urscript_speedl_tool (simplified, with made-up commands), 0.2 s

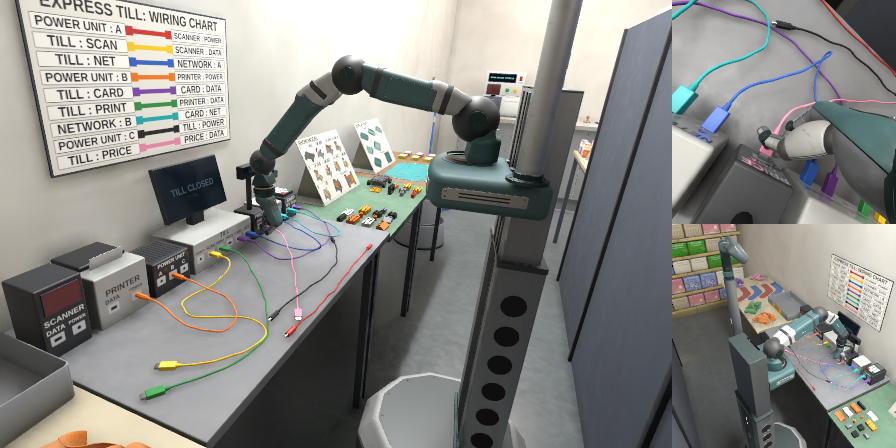R -213 511 1235, -47 82 32, 70 57 -44, 0, tips 53 49 113, 20 38 116, 5 37 70. Base. Camera 1343, 2 36 93, 100 -5 0

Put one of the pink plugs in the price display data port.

speedl(in_tool([0.000, 0.000, 0.000, 0.00, 0.00, 0.00]), a=5)
rq_move(255)
set_thumb([-0.010, -0.001, 0.000])
set_index([0.003, 0.040, 0.019])
set_middle([0.000, 0.000, 0.000])
set_base([0.000, 0.000, 0.00])
